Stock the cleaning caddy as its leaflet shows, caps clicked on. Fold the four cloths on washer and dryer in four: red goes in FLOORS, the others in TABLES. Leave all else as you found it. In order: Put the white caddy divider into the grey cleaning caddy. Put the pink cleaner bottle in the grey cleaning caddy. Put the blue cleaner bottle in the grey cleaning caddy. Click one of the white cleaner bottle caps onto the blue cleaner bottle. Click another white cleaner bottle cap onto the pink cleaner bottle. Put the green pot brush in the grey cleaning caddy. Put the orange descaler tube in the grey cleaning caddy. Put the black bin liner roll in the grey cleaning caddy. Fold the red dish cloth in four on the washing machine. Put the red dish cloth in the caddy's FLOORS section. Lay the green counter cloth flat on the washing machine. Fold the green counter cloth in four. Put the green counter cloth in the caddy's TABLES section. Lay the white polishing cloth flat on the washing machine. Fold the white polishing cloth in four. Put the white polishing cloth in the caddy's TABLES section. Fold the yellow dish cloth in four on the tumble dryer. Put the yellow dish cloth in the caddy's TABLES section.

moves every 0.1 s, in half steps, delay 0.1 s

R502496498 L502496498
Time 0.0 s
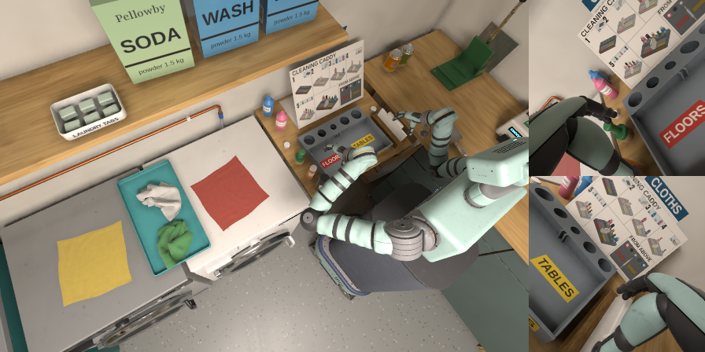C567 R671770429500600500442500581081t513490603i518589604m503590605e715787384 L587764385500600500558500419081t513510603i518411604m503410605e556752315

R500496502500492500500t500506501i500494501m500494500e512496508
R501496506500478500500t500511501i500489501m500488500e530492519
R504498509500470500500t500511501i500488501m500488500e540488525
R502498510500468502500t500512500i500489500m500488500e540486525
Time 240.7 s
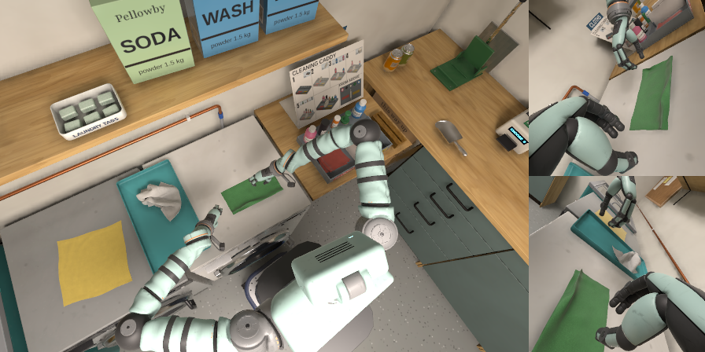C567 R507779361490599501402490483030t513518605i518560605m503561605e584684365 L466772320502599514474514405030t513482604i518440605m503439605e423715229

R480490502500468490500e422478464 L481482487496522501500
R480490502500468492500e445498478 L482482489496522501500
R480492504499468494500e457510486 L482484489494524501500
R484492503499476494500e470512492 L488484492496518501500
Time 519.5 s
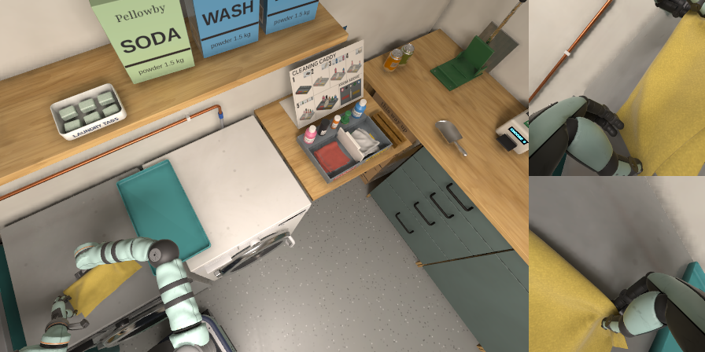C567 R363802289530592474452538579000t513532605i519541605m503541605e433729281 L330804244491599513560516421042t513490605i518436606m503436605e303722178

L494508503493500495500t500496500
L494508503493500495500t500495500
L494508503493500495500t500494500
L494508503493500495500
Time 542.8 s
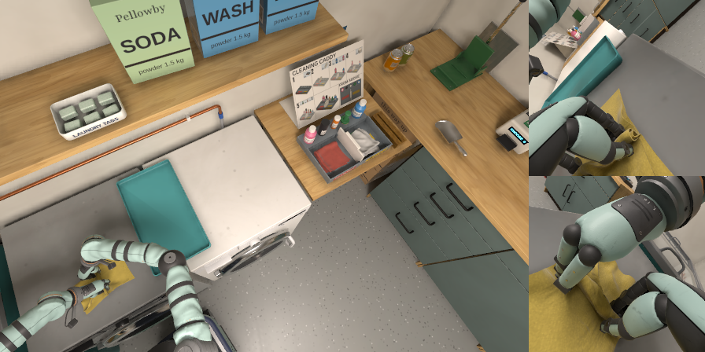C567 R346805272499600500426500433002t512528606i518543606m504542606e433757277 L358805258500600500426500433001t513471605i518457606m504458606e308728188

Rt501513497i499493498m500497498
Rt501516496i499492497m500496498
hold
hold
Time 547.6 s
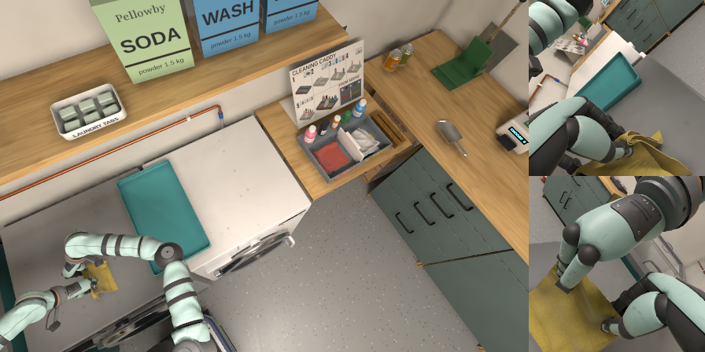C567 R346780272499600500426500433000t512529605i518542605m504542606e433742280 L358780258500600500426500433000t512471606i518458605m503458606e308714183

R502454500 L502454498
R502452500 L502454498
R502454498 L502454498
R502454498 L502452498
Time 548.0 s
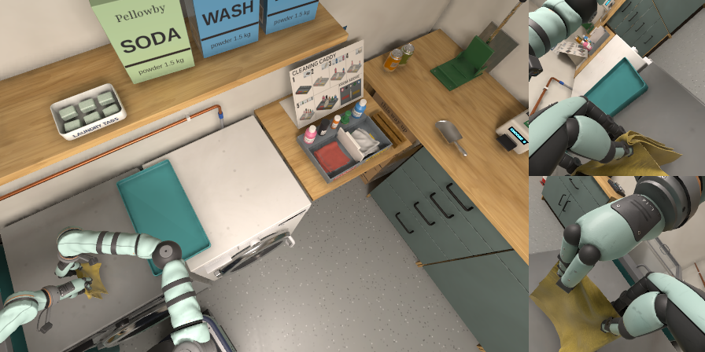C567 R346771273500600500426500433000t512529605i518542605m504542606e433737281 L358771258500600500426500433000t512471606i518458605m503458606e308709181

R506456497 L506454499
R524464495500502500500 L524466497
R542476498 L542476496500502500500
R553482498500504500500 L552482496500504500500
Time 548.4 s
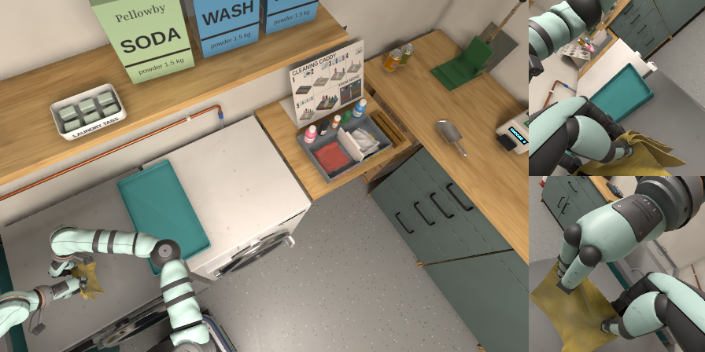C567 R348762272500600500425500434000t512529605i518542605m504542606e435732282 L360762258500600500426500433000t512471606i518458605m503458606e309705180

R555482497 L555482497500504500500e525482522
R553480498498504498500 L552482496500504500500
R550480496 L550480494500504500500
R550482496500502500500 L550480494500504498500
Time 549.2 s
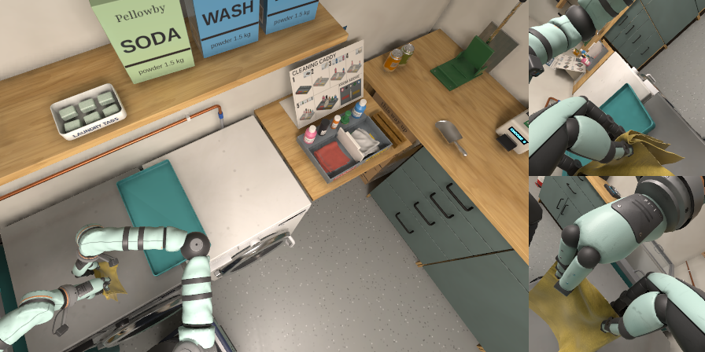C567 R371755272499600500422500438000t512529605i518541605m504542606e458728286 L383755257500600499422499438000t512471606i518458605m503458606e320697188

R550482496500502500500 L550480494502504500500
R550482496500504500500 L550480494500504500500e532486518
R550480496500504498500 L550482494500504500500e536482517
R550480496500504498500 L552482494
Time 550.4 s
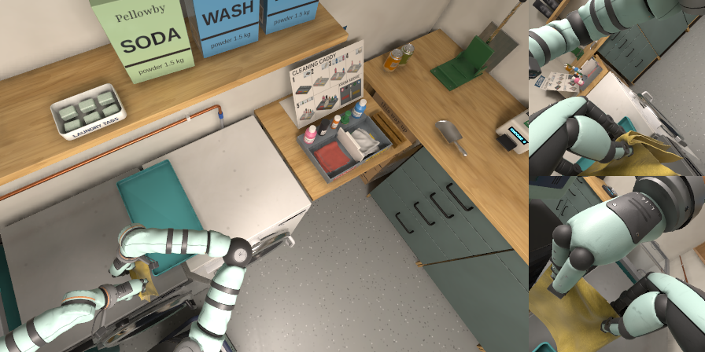C567 R403744271500600500417500444000t512529605i518541605m504542606e490720280 L415744256499600500417499445000t512471606i518458605m503458606e340688197

L495498497
hold
hold
L501496496
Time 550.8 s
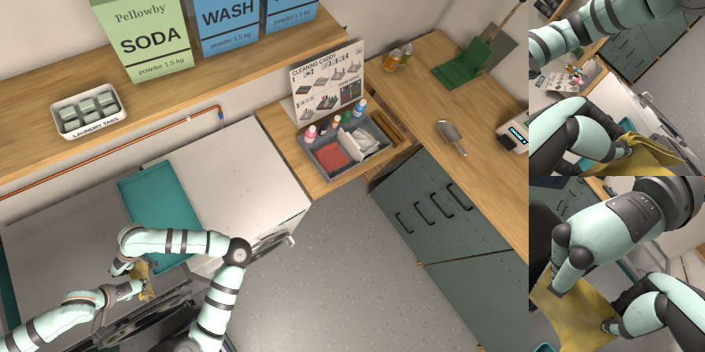C567 R402745271500600500417500444000t512529605i518541605m504542606e489720280 L414744256500600500417500444000t512471606i518458605m503458606e340688197

L501496494
hold
hold
hold
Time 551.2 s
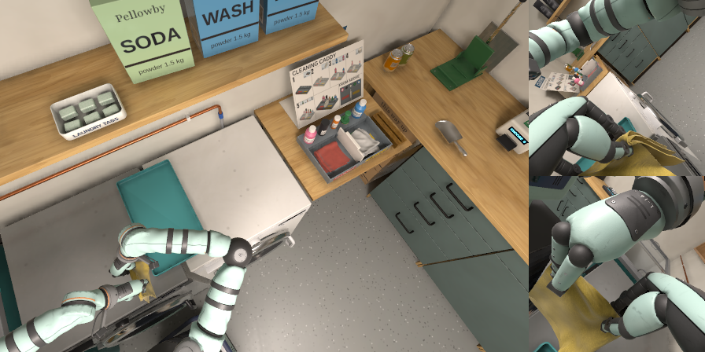C567 R402744271500600500417500444000t512529605i518541605m504542606e489720280 L415744256500600500417500444000t512471606i518458605m503458606e340688197

hold
hold
hold
hold
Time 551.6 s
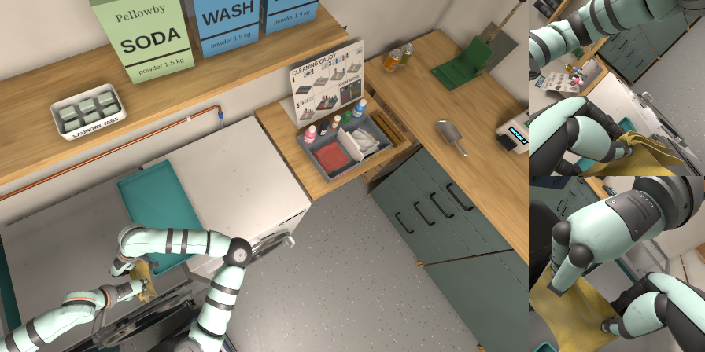C567 R402744271500600500417500444000t512529605i518541605m504542606e489720280 L414744256500600500417500444000t512471606i518458605m503458606e340688197

hold
hold
hold
B500498500
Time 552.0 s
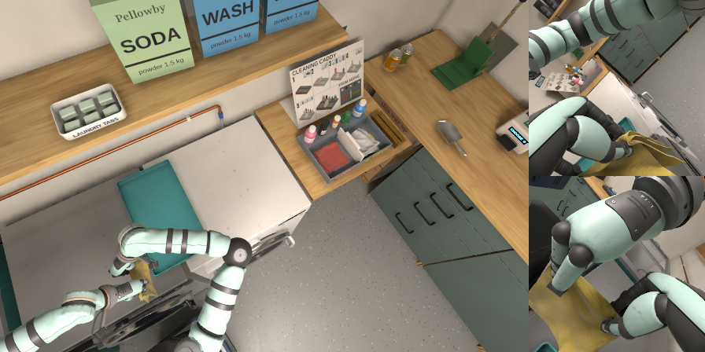C567 R402744271500600500417500444000t512529605i518541605m504542606e489720280 L414744256500600500417500445000t512471606i518458605m503458606e340688197

B500494500
B500489500
B500485500
B500481500
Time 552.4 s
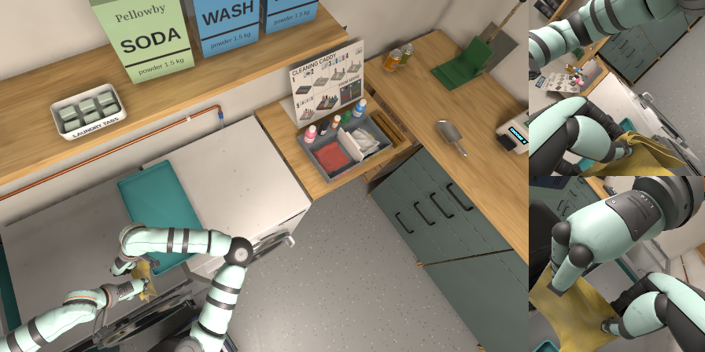C567 R404744272500600500417500444000t512529605i518541605m504542606e492720282 L416744257500600500417500444000t512471606i518458605m503458606e342688198

B500477500
B500473500
R502496498 B499469500
B499465500
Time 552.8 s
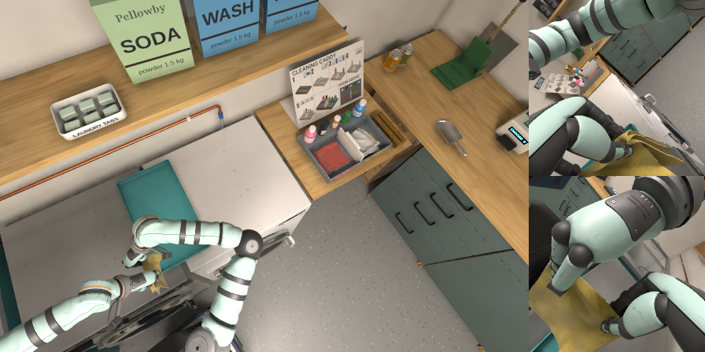C567 R412744278500600500417500444000t512529605i518541605m504542606e499720288 L424744263500600500417500444000t512471606i518458605m503458606e350688204

B500462500
B500459500
B500455500
B500451500
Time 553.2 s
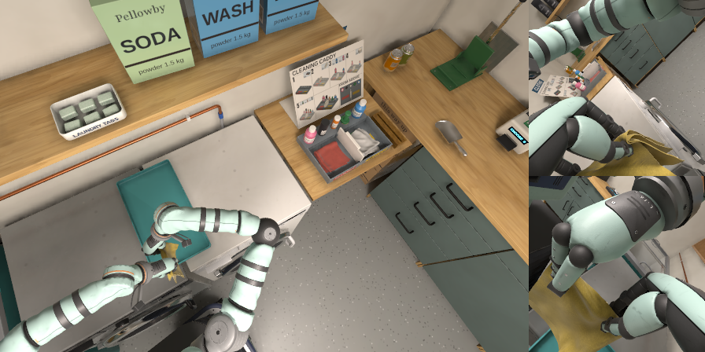C567 R426744288500600500417500444000t512529605i518541605m504542606e513720297 L438744273500600500417500444000t512471606i518458605m503458606e363688214

B500448500
B499446500
B499443500
B500440500
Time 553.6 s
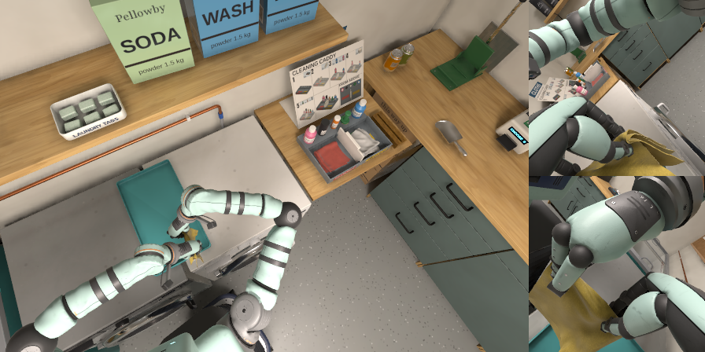C567 R444744302500600500417500444000t512529605i518541605m504542606e531720311 L456744287500600500417500444000t512471606i518458605m503458606e382688228

B500438500
B500435500
B500433501
B500432501
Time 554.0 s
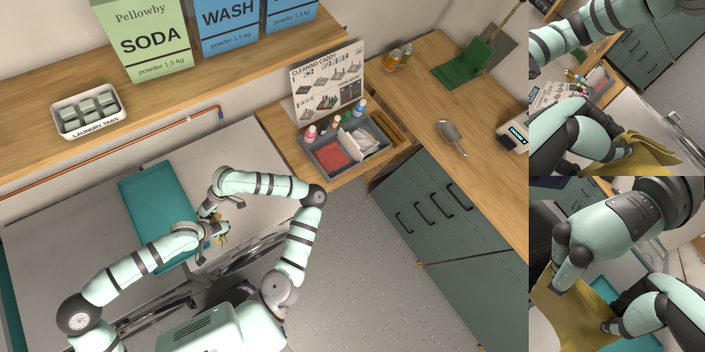C567 R466744318500600500417500444000t512529605i518541605m504542606e553720327 L478744303500600500417500444000t512471606i518458605m503458606e404688244

B499430500
L499496496 B499429500
B499428500
B499428500
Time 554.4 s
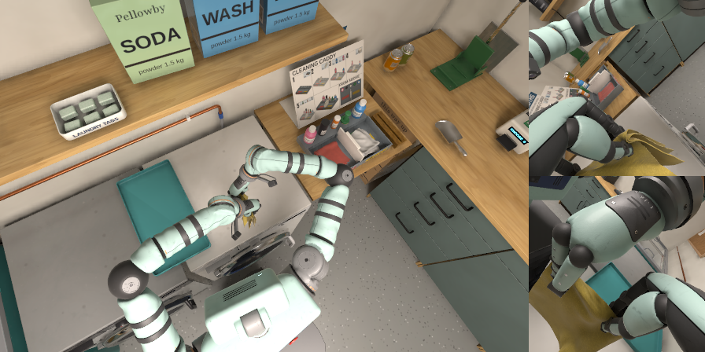C567 R491744337500600500417500444000t512529605i518541605m504542606e578720346 L503744321500600500417500444000t512471606i518458605m503458606e429688262

B500427500
B500426500
B499425500
B499426500
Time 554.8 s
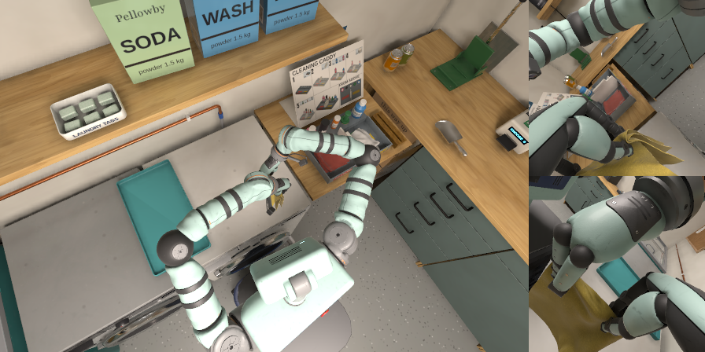C567 R517744356500600500417500444000t512529605i518541605m504542606e604720365 L529744341500600500417500444000t512471606i518458605m503458606e455688282

B500426500
B500427500
B499428500
B499429500
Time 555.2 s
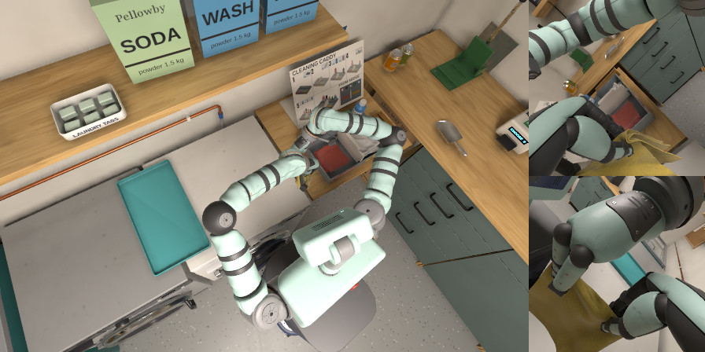C567 R544744376500600500417500444000t512529605i518541605m504542606e631720385 L556744360500600500417500444000t512471606i518458605m503458606e481688301

B500429500
B500431500
B500434500
B499435500
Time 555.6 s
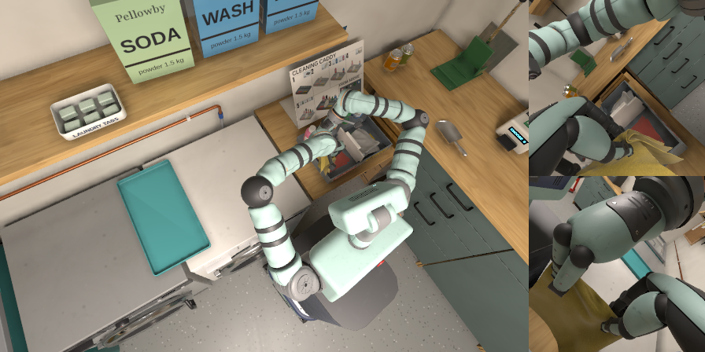C567 R569744394500600500417500444000t512529605i518541605m504542606e656720403 L581744379500600500417500444000t512471606i518458605m503458606e506688320

B499437501
B500440501
B500442500
B499445500
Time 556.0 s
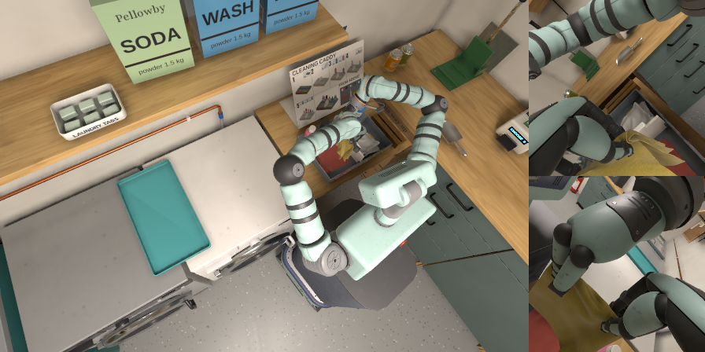C567 R591744411500600500417500444000t512529605i518541605m504542606e678720420 L603744396500600500417500444000t512471606i518458605m503458606e529688336

B500448500
B500451500
B500454500
B500457500
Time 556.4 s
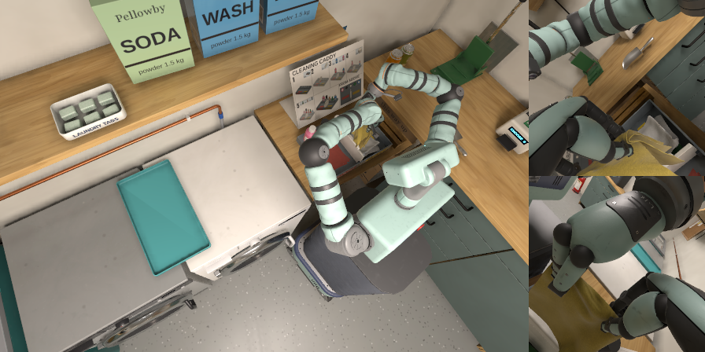C567 R610744425500600500417500444000t512529605i518541605m504542606e697720434 L622744410500600500417500444000t512471606i518458605m503458606e548688350

B500461500
B499465500
B499468500
B500472500
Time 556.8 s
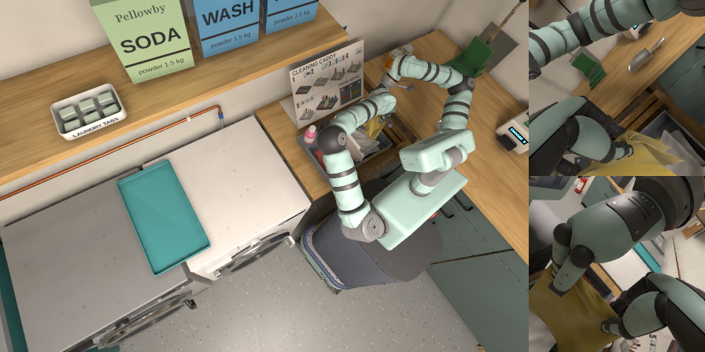C567 R624744436500600500417500444000t512529605i518541605m504542606e711720445 L636744420500600499417499444000t512471606i518458605m503458606e562688361

B500476500
B500480500
B500484500
B500488500
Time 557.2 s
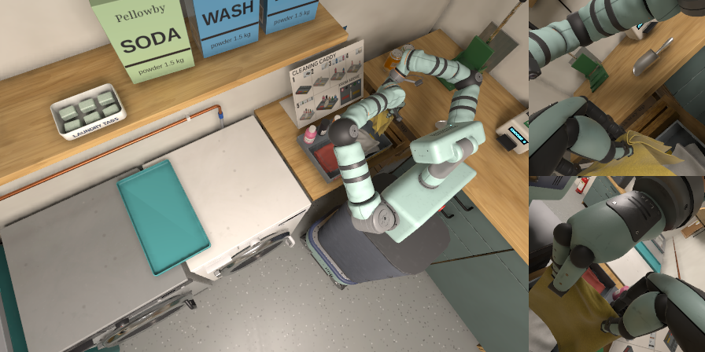C567 R633744442500600500417500444000t512529605i518541605m504542606e720720451 L645744427500600500417499444000t512471606i518458605m503458606e571688367

B500493500
B500497500
hold
hold
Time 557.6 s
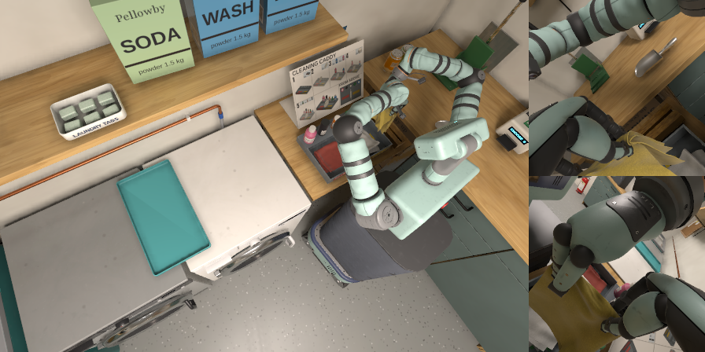C567 R636744444500600500417500444000t512529605i518541605m504542606e723720454 L648744429500600500417499444000t512471606i518458605m503458606e573688369

hold
hold
hold
hold
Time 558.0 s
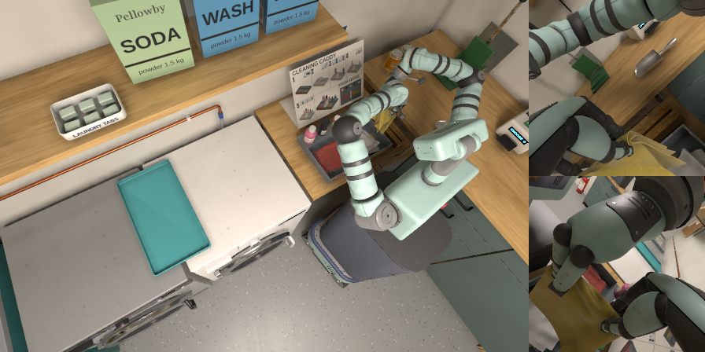C567 R636744444500600500417500444000t512529605i518541605m504542606e723720453 L648744429500600500417500444000t512471606i518458605m503458606e574688370

hold
hold
hold
hold
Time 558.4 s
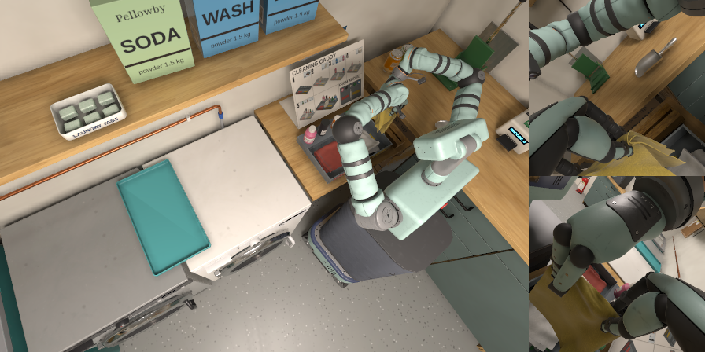C567 R636744444500600500417500444000t512529605i518541605m504542606e723720453 L648744429500600500417500444000t512471606i518458605m503458606e574688370

hold
hold
hold
hold
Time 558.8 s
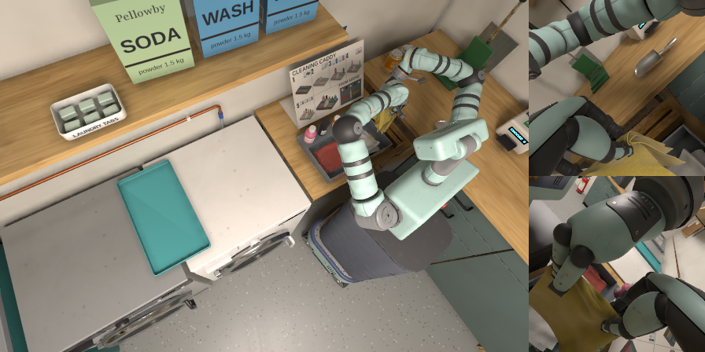C567 R636744444500600500417500444000t512529605i518541605m504542606e723720453 L648744429500600500417500444000t512471606i518458605m503458606e574688370

hold
Le488524511
Le474556523
L499498496e469576528
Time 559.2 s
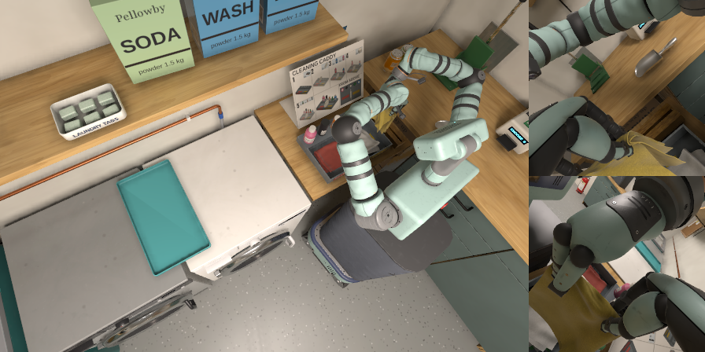C567 R636744444500600500417500444000t512529605i518541605m504542606e723720453 L648744429500600500417500444000t512471606i518458605m503458606e573690370

Le477578529
R504500499e498502502 L504500499e489576529
R521508504e517502493 L520508506e511552526
R537516511 L537518511
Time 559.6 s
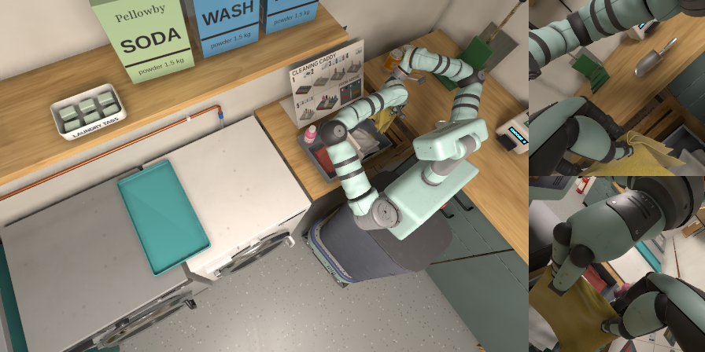C567 R636745444500600500417500444000t512529605i518541605m504542606e723720453 L648744429500600500417500444000t512471606i518458605m503458606e568705376

R543518514 L547520511
R545522514 L547524511
R542520514 L542522514
R540522515500500500500 L538522515502500500500
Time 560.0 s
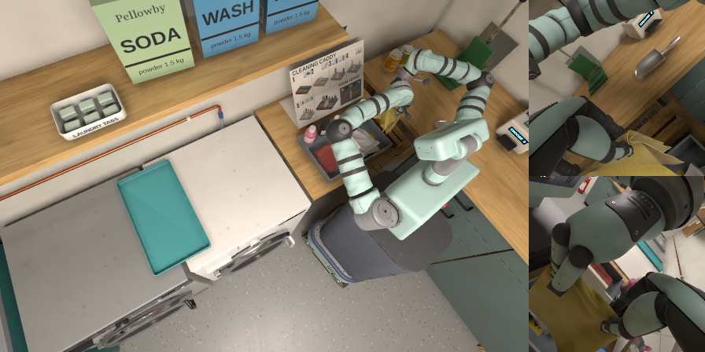C567 R645749448500600500417500444000t512529605i518541605m504542606e732720449 L657749432499600499417499444000t512471606i518458605m503458606e576709381

R540522515 L540522515
R542520514 L542520514
R542520514 L543520514
R539520513 L539520513
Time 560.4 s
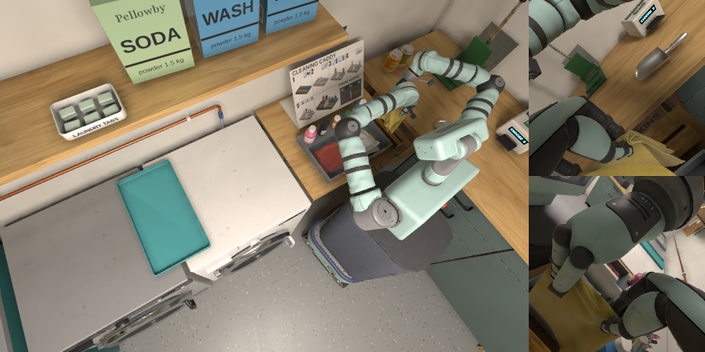C567 R654755452499600500417499444000t512529605i518541605m504542606e740718443 L666755437499600499417499444000t512471606i518458605m503458606e585713385

R526522509 L526522509
R513522506 L513524504
R507522503 L507522503
R507522503 L507522503
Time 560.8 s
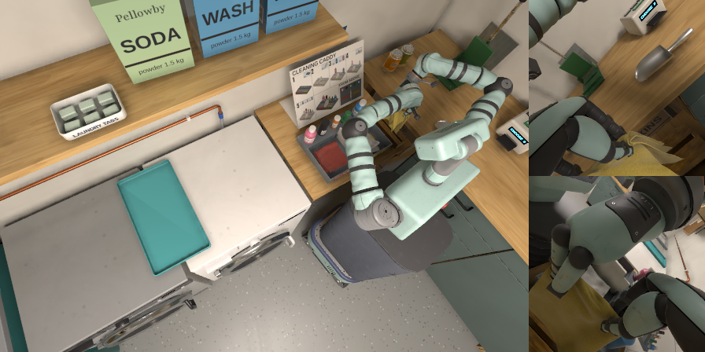C567 R661761454499600500417499444000t512529605i518541605m504542606e744717440 L673761439499600500417499444000t512471606i518458605m503458606e591716387

R509524502 L509524502
R509522502 L511522502
R506518499 L506518499
R500516498 L499516496
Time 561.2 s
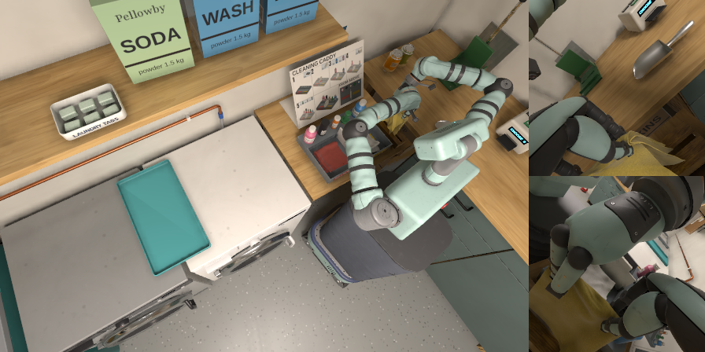C567 R662766456500600500417499444000t512529605i518541605m504542606e745718439 L675766441500600500417500444000t512471606i518458605m503458606e594720388

R497514496 L495516495
R495512495 L495514493
R488508490 L489508488
R483504485500500502500 L483504485
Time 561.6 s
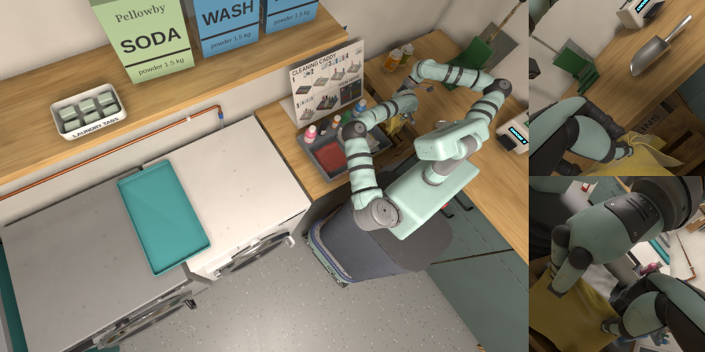C567 R662770456500600500417500444000t512529605i518541605m504542606e745719440 L674770440500600500417500444000t512471606i518458605m503458606e593722388

R480502483 L478502484500500502500
R478500482 L478502484498500502500
R478500484500500502500 L478500484
R480502483 L480502483
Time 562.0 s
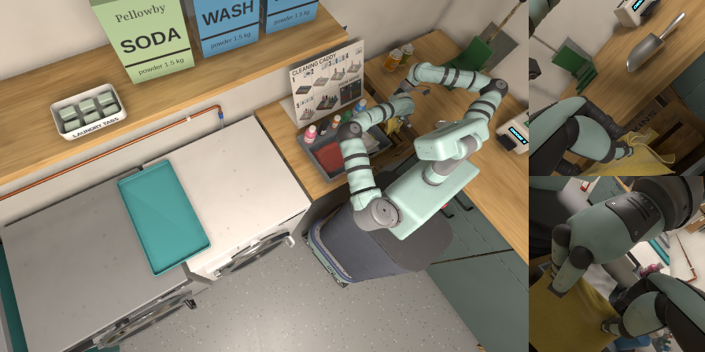C567 R658772453499600500417499444000t512529605i518541605m504542606e743721442 L670772438499600500417499444000t512471606i518458605m503458606e588722388

R480502483 L480502483
R480502483498500502500 L480502483498500502500
R481502485 L480504483e485492495
R481504485 L480504483498500502500
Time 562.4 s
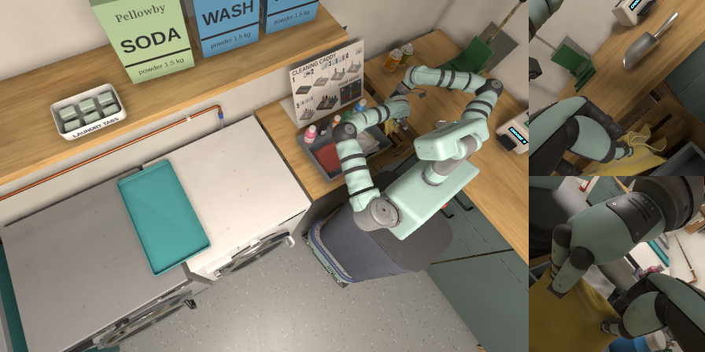C567 R653773450498600499417498444000t512529605i518541605m504542606e741724444 L666773435498600499417498444000t512471606i518458605m503458606e583722386

R480506483498500502500 L481504485
R480506483 L483506485498500502500
R481506485498500502500 L480506483
R481504485 L480506483498500502500
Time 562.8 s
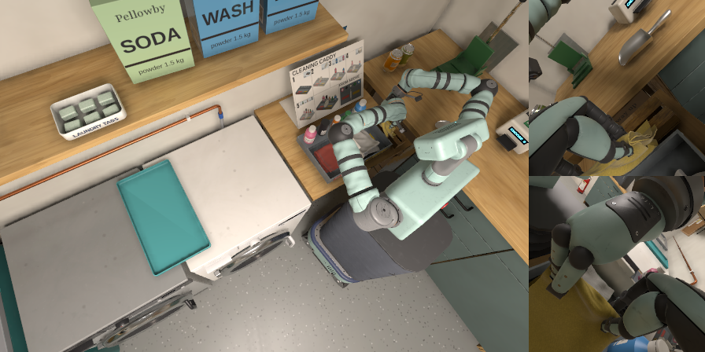C567 R649775447496600498417496444000t512529605i518541605m504542606e739727446 L662775432497600498417496444000t512471606i518458605m503458606e579720385

R483504485500500502500 L481506485498500502500
R483504487500500502500 L485504485
R490502490 L492500489
hold
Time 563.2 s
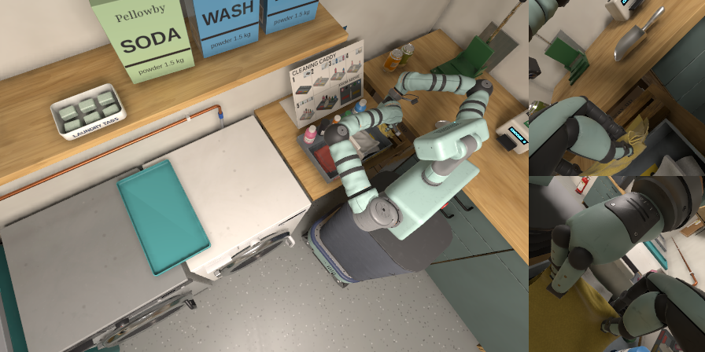C567 R645776444495600497417495444000t512529605i518541605m504542606e736729448 L658777429496600497417495444000t512471606i518458605m503458606e576721384

hold
hold
hold
R490500492498500502500e493498503 L490502492498500502500
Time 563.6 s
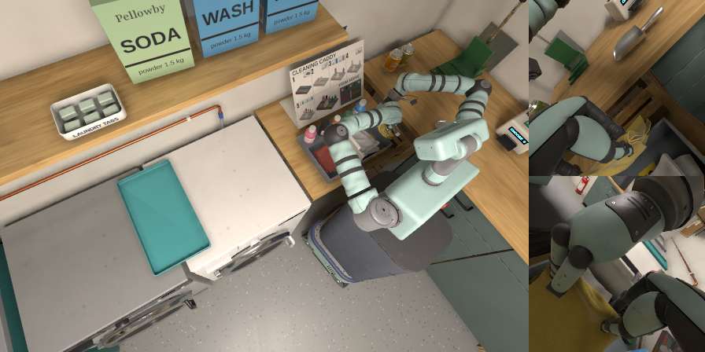C567 R645777444495600498417494444000t512529605i518541605m504542606e736730448 L657777429495600497417495444000t512471606i518458605m503458606e575721384

R483504485496500503500e487508509 L483506485499500504500
R480506481499500504500 L480508481499500504500
R480510483499500504500 L480508481496500503500
R481504485497500505500 L481502485497500505500
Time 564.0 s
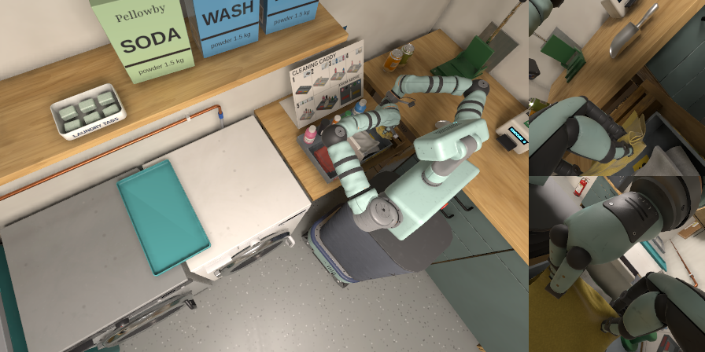C567 R642778442493600496417492444000t512529605i518541605m504542606e734731449 L654779427493600496417492444000t512471606i518458605m503458606e573721383

R484506481 L484508481497500505500
R484506481499500504500 L484508481499500504500
R482506483497500505500 L482508481499500504500
R480508483497500505500 L480508483497500505500
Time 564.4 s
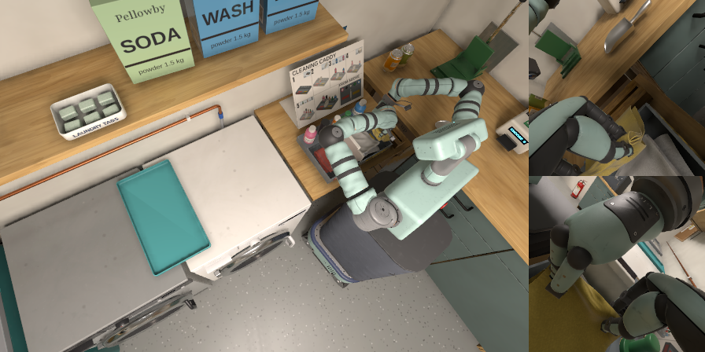C567 R638780439490599494418489444000t512529605i518541605m504542606e732734451 L650780423490599494418489444000t512471606i518458605m503458606e570720382

R480508483499500504500 L480508483
R483508485499500504500 L483508485496500503500
R485510487497500505500 L485510487497500505500
R485512487497500505500 L485512487497500505500
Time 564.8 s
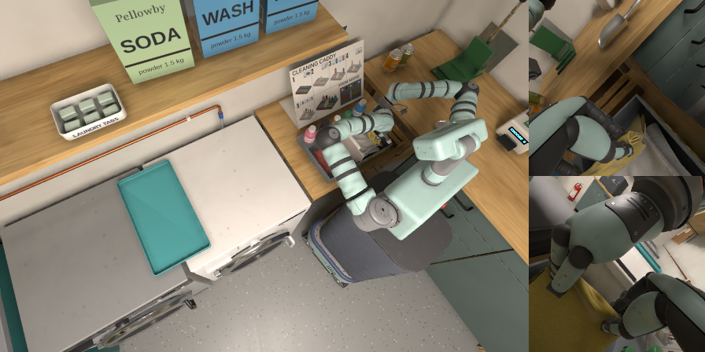C567 R634782436487599492418485445000t512529605i518541605m504542606e729737452 L646783420488599492418485445000t512471606i518458605m503458606e567720380

R485512487499500504500 L485512487497500505500
R485510487497500505500 L485512487497500505500
R485510487497500505500 L485512487497500505500
R485512487499500504500 L485512487497500505500
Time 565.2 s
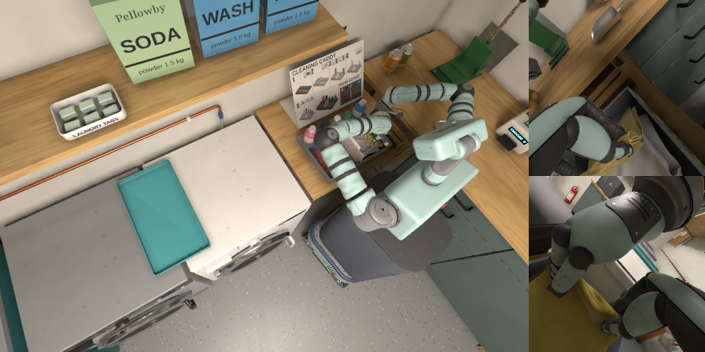C567 R630786433483598490419480445000t512529605i518541605m504542606e727741453 L643786418484598490419481445000t512471606i518458605m503458606e566721380

R485512487499500504500 L485512487497500505500
R485510487497500505500 L485512487499500504500
R485512487497500505500 L485512487499500504500
R486512489497500505500 L485512487497500505500
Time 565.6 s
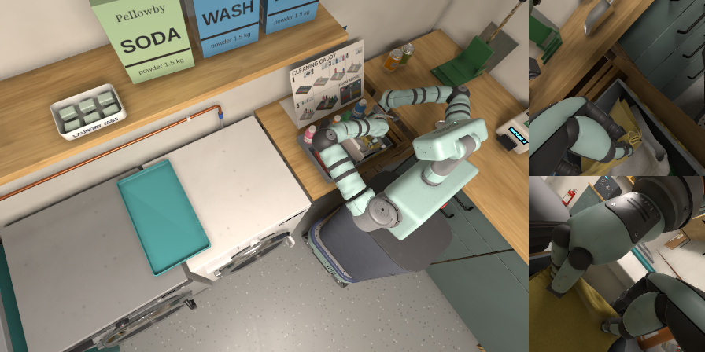C567 R627789431480597488420477445000t512529605i518541605m504542606e725746453 L639790416481597488419477445000t512471606i518458605m503458606e565721379

R486510489499500504500 L486512489497500505500
R490510492 L490510492
R495510495 L497508494
R497508496 L499508494
